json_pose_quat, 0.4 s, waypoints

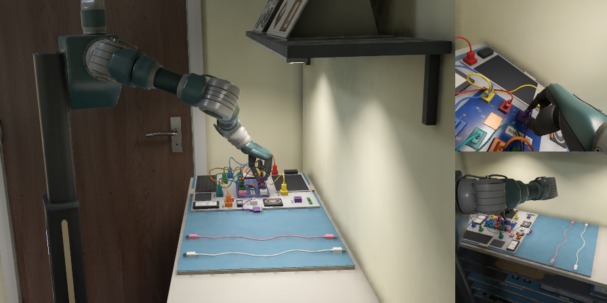R 559 -118 72, 5 2 -100, 93 -36 4, 3, tips 14 34 124, 16 60 126, 6 45 63, -10 43 56, -22 42 51. Camera -222 -1780 593, 36 91 -23, 93 -37 -3
{"arm": {"position": [0.559, -0.118, 0.072], "rotation": [0.005, 0.825, 0.564, 0.029], "gripper": 0.003, "thumb": [0.014, 0.034, 0.124], "index": [0.016, 0.060, 0.126], "middle": [0.006, 0.045, 0.063], "ring": [-0.010, 0.043, 0.056], "little": [-0.022, 0.042, 0.051]}}

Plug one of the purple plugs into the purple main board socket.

{"arm": {"position": [0.558, -0.119, 0.063], "rotation": [0.014, 0.825, 0.564, 0.032], "gripper": 0.000, "thumb": [0.018, 0.057, 0.116], "index": [0.020, 0.039, 0.117], "middle": [0.006, 0.045, 0.062], "little": [-0.022, 0.042, 0.050]}}
